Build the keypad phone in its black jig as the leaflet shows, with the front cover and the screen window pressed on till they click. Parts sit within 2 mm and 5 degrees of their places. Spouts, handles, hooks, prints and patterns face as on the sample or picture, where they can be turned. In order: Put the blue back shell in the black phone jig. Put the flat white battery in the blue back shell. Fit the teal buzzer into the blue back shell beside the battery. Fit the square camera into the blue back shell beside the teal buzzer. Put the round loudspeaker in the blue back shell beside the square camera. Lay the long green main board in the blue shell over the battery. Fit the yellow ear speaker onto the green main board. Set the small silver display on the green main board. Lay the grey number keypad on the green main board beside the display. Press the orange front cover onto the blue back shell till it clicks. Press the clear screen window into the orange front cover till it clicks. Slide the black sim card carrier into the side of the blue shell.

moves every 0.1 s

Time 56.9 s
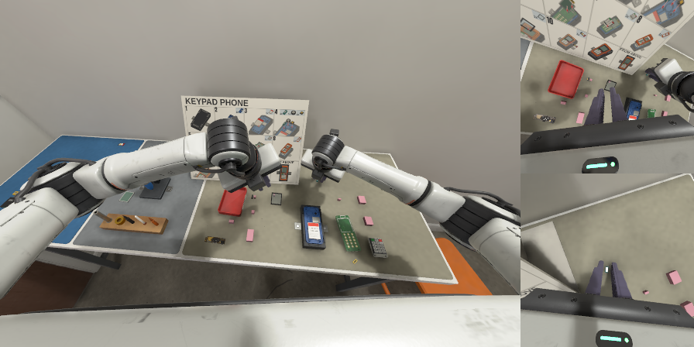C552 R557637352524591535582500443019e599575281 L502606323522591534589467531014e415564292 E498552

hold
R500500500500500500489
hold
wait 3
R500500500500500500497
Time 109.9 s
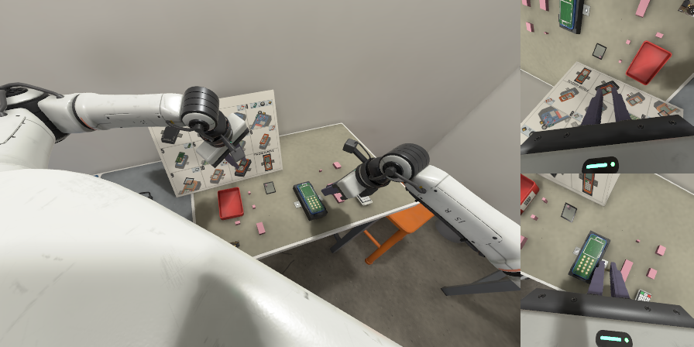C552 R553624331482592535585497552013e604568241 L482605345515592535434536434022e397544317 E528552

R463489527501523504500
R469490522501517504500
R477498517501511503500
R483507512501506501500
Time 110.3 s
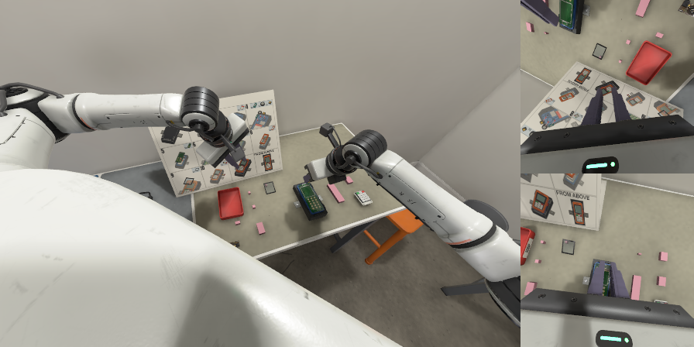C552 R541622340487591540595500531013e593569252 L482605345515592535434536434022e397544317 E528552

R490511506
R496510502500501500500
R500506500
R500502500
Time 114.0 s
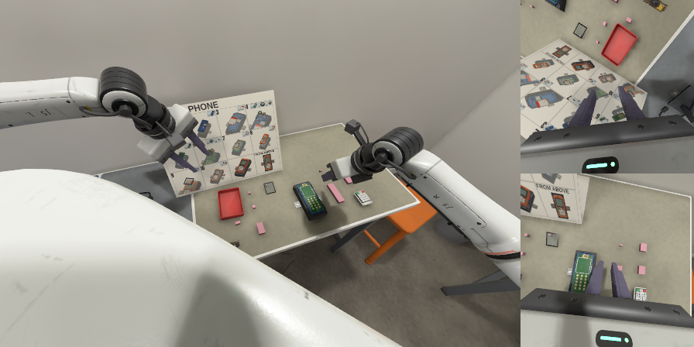C552 R560616338491590542596496529018e602567245 L449598340514595529446531422053e373530288 E528552

R555489490 L440494491493488503500
R550488491 L439497489493487505500
R543488492499500502500 L440499488493486506500
R533490494499499504500 L440501487493485505500
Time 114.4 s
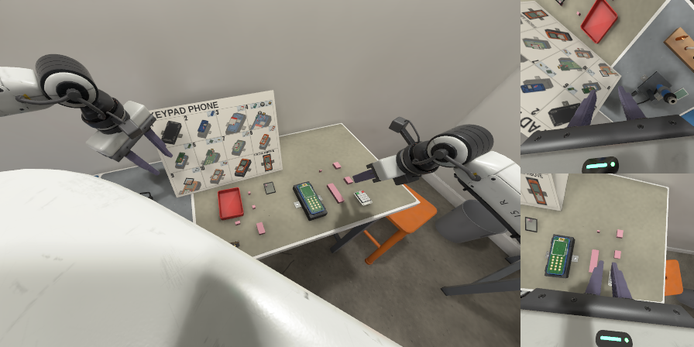C552 R582611333492591541596496529018e611562236 L422597336504598520462520410053e367524269 E528552

R525493495500499504500 L441504484493485504500
R518496497 L443507480493485502500e500492468
R512499498499500501500 L446510477494484499500e501495465
R506499499 L451514474495484494500e503495462
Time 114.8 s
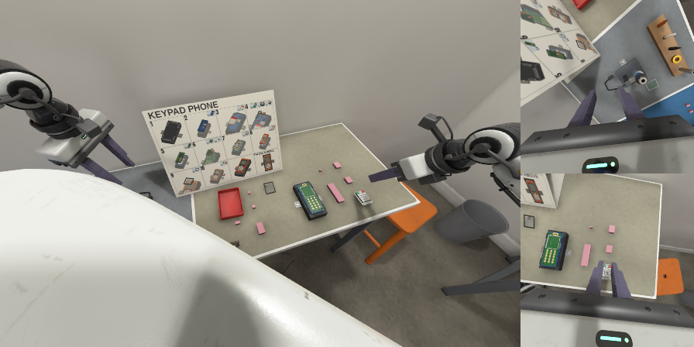C552 R590609332487591540595500530018e614561232 L397599327498599510484510402053e367520253 E528552

L456518470496485489500e504501460
L463522466497485485500e505508460
R500501500 L471525462497486482500e506514463
L480529460498488481500
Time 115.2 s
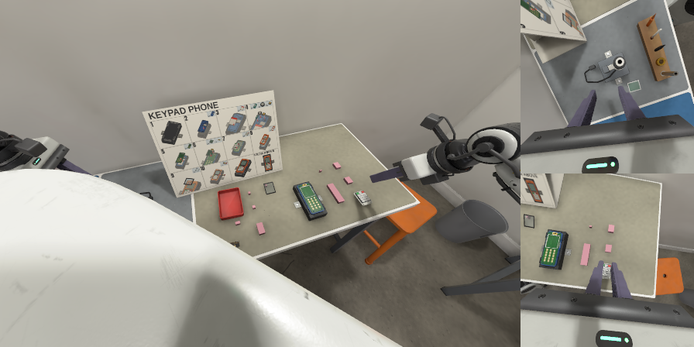C552 R591609332487591540595500530018e614561232 L380609312519598506509505400053e369523236 E528552

L488531460499490482500
L495530464499493486500e506509482
L500528470500496491500e504497491
L502524478500498496500e501494499
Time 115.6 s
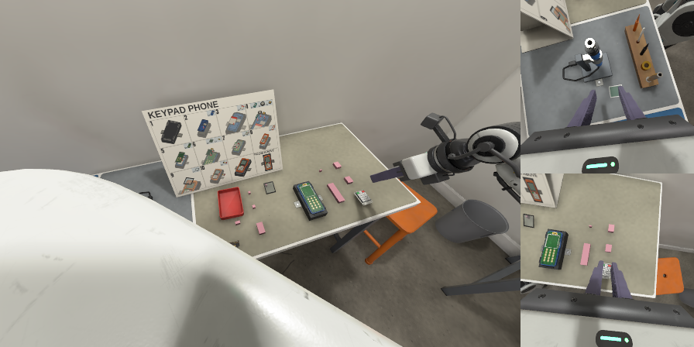C552 R591609332487591540595500530018e614560232 L377622296540591509521501402053e372527226 E528552

L503520485e499494504
L502516491499500500500e498496506
L501512496e498497506
L500506499e498498506
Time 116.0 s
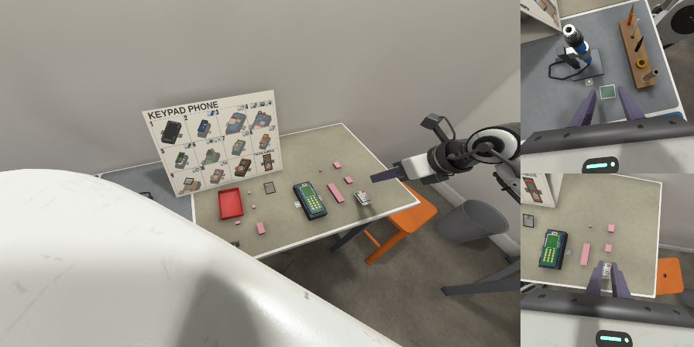C552 R591609332487591540595500530018e614560232 L378630292541591509522500402053e371525228 E528552

hold
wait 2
L500500500
hold
hold
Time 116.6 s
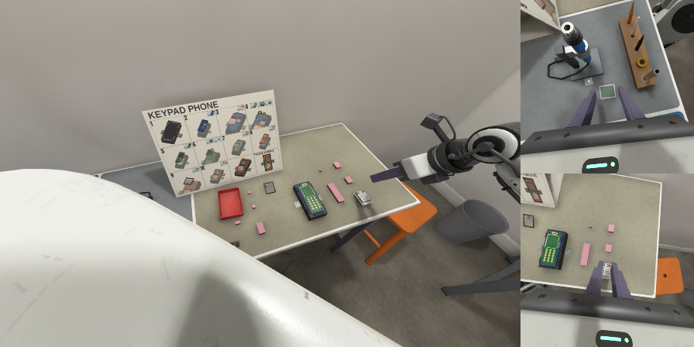C552 R591609332487591540595500530018e614560232 L378630292541591509521500402053e371525229 E528552

L501505500
L501509501e498500505
L501512501501500500500e497498509
L502513500e497499509
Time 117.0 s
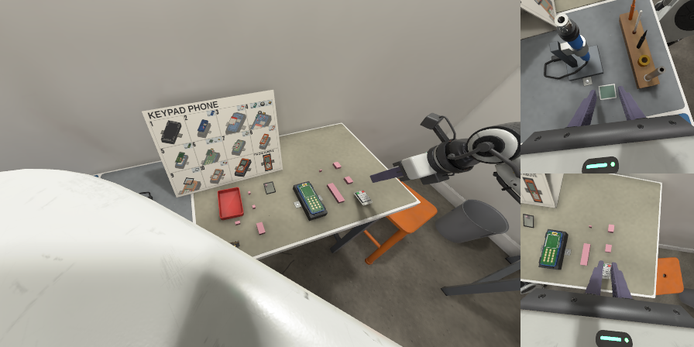C552 R591609332487591540595500530018e614560232 L379634292541591509521500402053e370525231 E528552

L501510500e497501509
L500506500e498498507
L500503500
L500501500
hold
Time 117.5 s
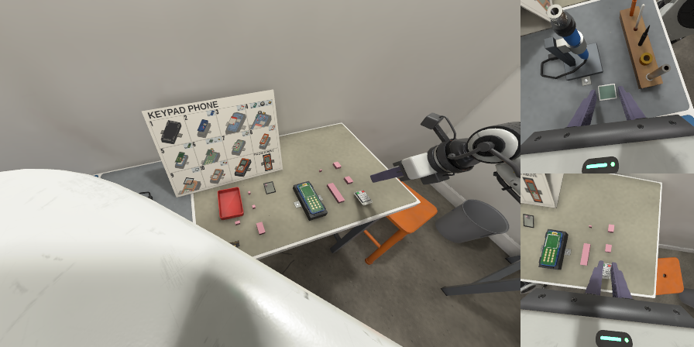C552 R591609332487591540595500530018e614560232 L379637292541591509522500402053e369524234 E528552

hold
L500502500
Le499496505
hold
hold
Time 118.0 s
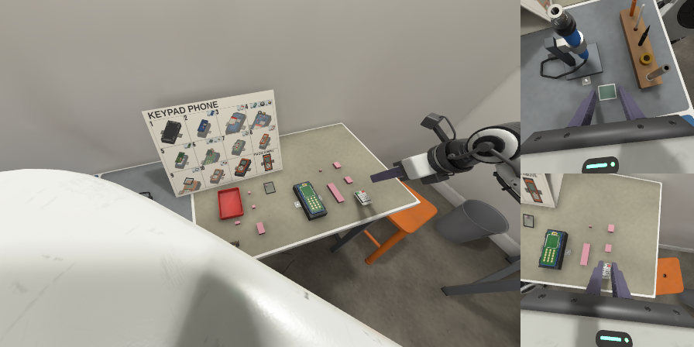C552 R591609332487591540595500530018e614560232 L379637292541591509522500402053e369523235 E528552

hold
L500502500500500500487
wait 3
L500502501500500500496
hold
hold
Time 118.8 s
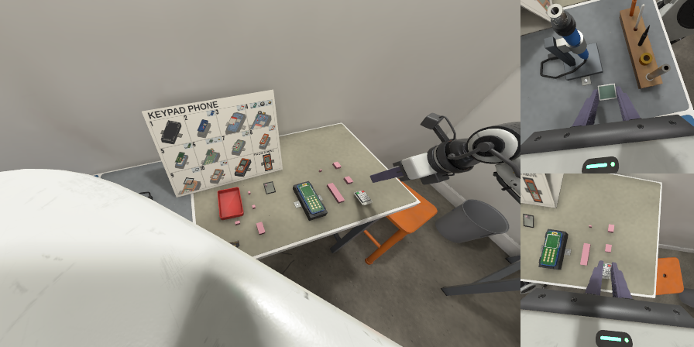C552 R591609332487591540595500530018e614560232 L379637292541591509522500402041e369523235 E528552

L500497500
L500491501e501489502
L498483503e502481504
L496477507
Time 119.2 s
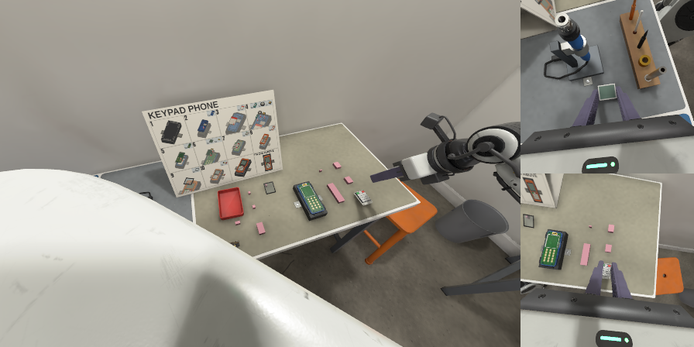C552 R591609332487591540595500530018e614560232 L378633292541591509522500402041e370519236 E528552

L494472514500500500500
L493467521499500501500
L494461529498500504500
L498457535497500507500
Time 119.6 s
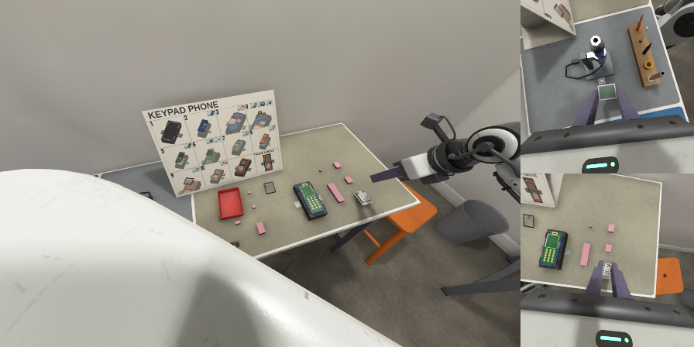C552 R591609332487591540595500530018e614560232 L376620300539592508522499402041e371511240 E528552

L507458538497500509500
L517462538497499510500e506476521
L530469535498499511500e506481519
L541477531500499511500
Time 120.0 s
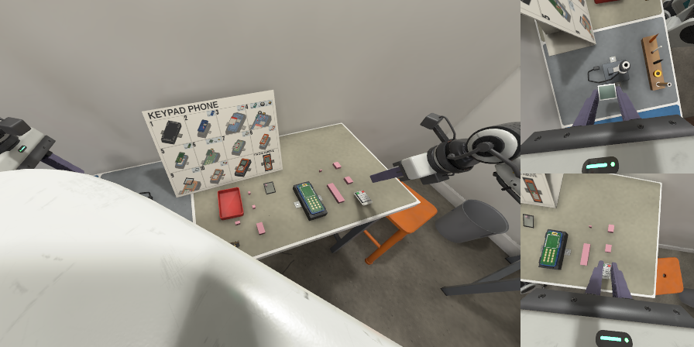C552 R591609332487591540595500530018e614560232 L383601318523597503523498403041e374500250 E528552

L549485526502498508500
L555491520503498505500
L558496515503499503500
L560500512503499500500
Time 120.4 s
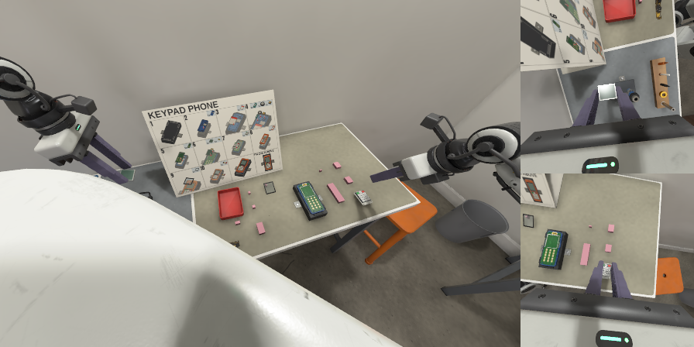C552 R591609332487591540595500530018e614560232 L403596326513599506524503403041e377493261 E528552

L561503509502498497500
L561505507502498496500
L562507505503499495500
L562509504503499494500
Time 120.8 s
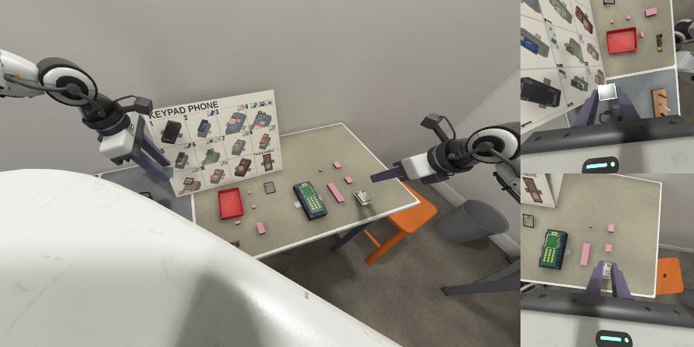C552 R591609332487591540595500530018e614560232 L434599330516598510526506404041e378496275 E528552

L562510503503499493500e497534539
L560510502502499493500
L550508501502499494500
L538506500502500495500
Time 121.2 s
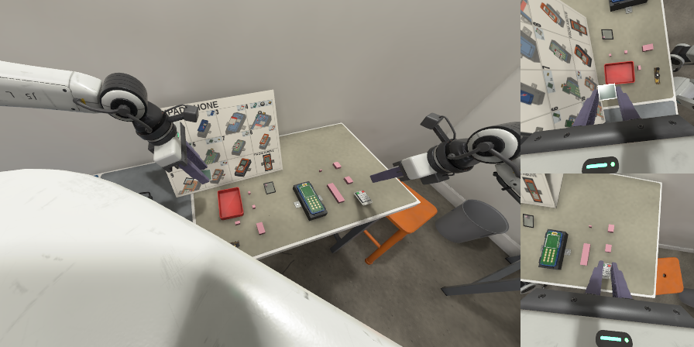C552 R591609332487591540595500530018e614560232 L459603330524596513528506404041e377515293 E528552

L532506500501500496500
L532507501501499496500e510587517
L540508501501499496500e524585520
L549509500501500496500e539573524
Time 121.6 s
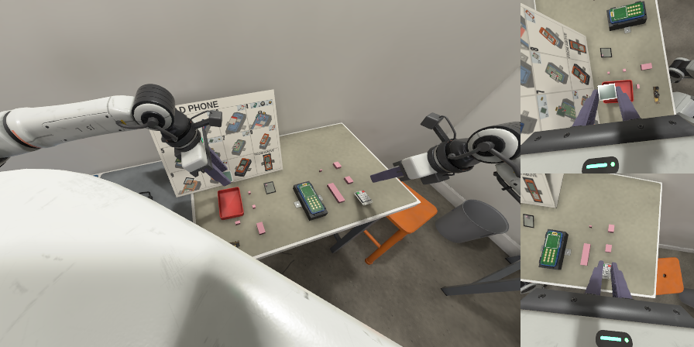C552 R591609332487591540595500530018e614560232 L475606331530594515529506404041e382550301 E528552

L556510499500500496500e549561525
L560512499499500495500e553548523
L561512499499500495500e553538519
L561512499499500496500
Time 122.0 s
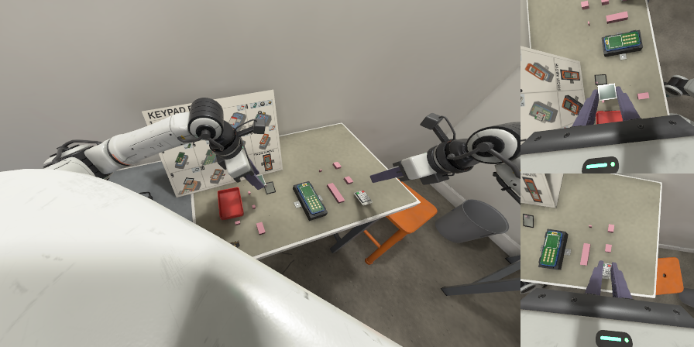C552 R591609332487591540595500530018e614560232 L501611331536592514529503404041e406573312 E528552

L561513500500500496500
L560514501500499497500
L554513501499499497500
L546513502
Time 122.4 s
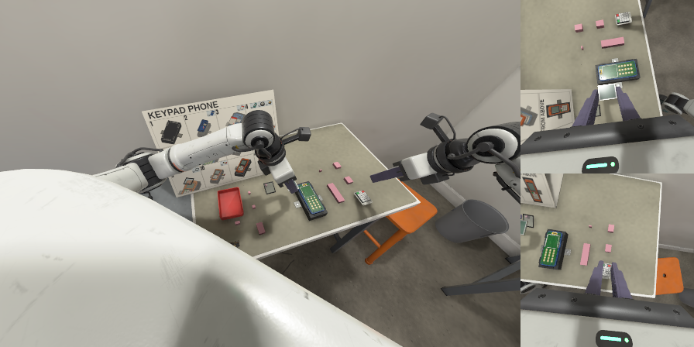C552 R591609332487591540595500530018e614560232 L527617331539591513530501405041e430581316 E528552

L536514503
L527514503
L517513502
L508512502
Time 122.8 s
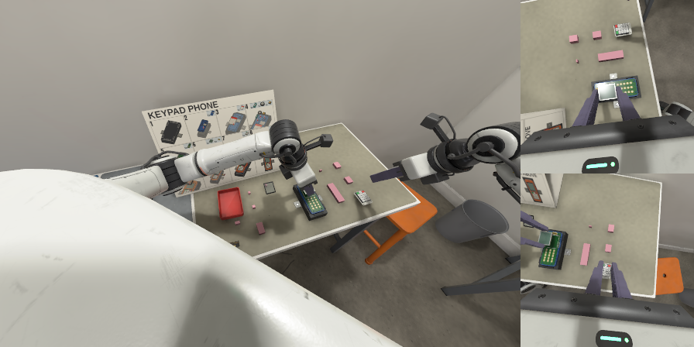C552 R591609332487591540595500530018e614560232 L539622332540591513530501405041e441584315 E528552

L502508501
L501503500
hold
hold
hold
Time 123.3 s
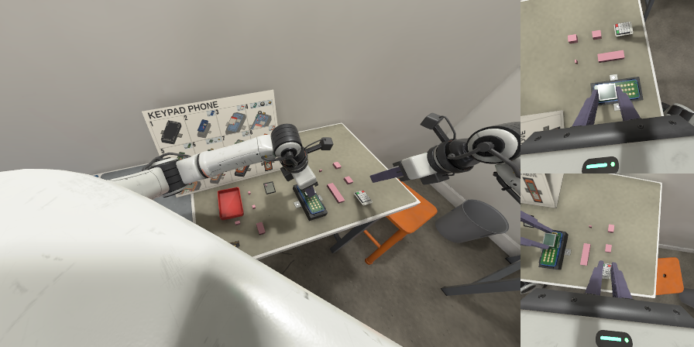C552 R591609332487591540595500530018e614560232 L540625332540591513530501405041e441584315 E528552

L500503500500501499500
L500506500
L500506500499501500500
L500505501
